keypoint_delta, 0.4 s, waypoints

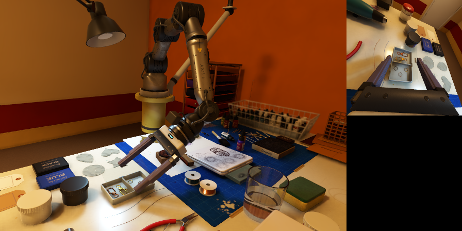R -82 286 447, -74 57 -36, -60 -31 73, 72. Camera 327, 2 29 96, 100 -6 0

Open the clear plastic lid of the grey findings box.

R510501489479501526495480506
